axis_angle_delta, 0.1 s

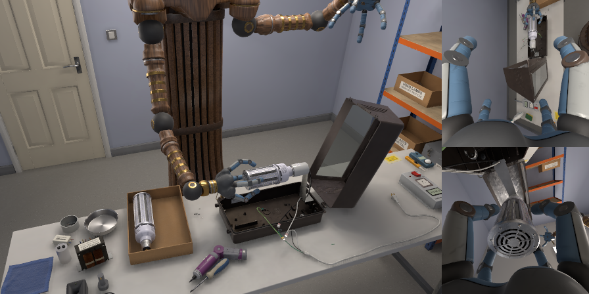R 724 67 237, -1 100 -1, -50 0 87, 97, tips 0 -58 179, 58 0 178, 0 58 178, -58 0 179. L 523 597 807, 51 -51 -69, -78 -61 -13, 195, tips 0 110 179, 110 0 179, 0 -110 179, -110 0 179. Camera 1811 -452 1197, -79 26 -55, 31 95 1

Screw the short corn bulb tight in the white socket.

right position: 0.0 0.1 0.0; rotation: 0.02 -1.00 0.00 23.8; gripper: 9.6; thumb: 0.0 0.1 0.0; index: 0.0 0.0 0.0; middle: 0.0 -0.1 0.0
left position: 0.0 0.0 0.0
